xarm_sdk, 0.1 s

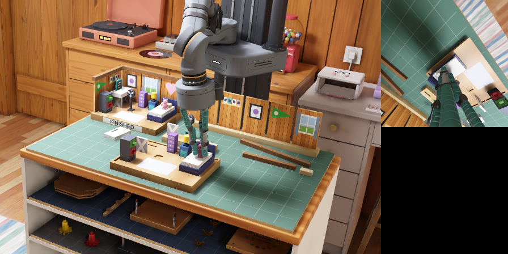R 484 408 83, -16 6 -98, 90 41 -12, 16. Base. Camera 1374 1336 681, -62 -68 -38, -76 65 7
arm.set_servo_cartesian([483.7, 407.8, 82.8, -172.8, -7.1, 113.7])
arm.set_gripper_position(108)
base.move(0.0, 0.0, 0.0)

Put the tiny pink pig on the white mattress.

arm.set_servo_cartesian([485.8, 406.9, 82.8, -172.8, -7.1, 113.6])
arm.set_gripper_position(78)
base.move(0.0, 0.1, 0.0)
